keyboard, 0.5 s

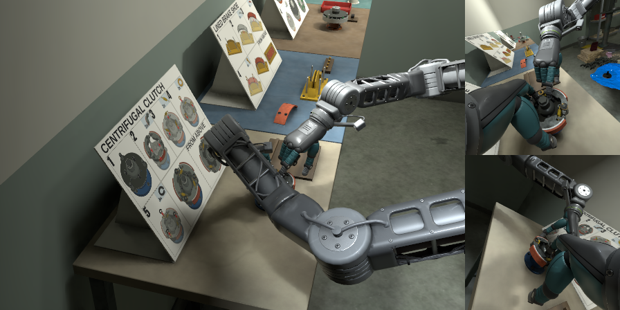R 156 748 1065, -24 96 -12, -74 -26 -62, 52, tips 15 1 124, 15 93 125, 6 44 74, -10 40 66. L 82 738 1003, 26 96 -7, -25 0 -97, 51, tips 15 -1 124, 15 -92 125, 6 -43 74, -10 -40 66. Base. Camera 802, 0 55 84, 100 -1 0

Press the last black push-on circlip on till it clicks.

R> a1 r1 w2 x1 L> d1 x1
